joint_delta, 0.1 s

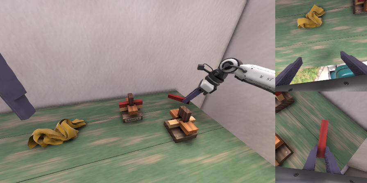R joints 108 75 -99 86 -74 73 -28, 537 -430 76, 38 28 -88, 60 -80 1, 23. L joints 156 43 -116 99 -41 105 -127, 340 220 283, 0 0 -100, 0 -100 0, 128. Torso joints 207. Base. Camera 158 -23 402, 84 -22 -49, -25 -97 0

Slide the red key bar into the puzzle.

R498514534437585646204477 L500500500500499500500500
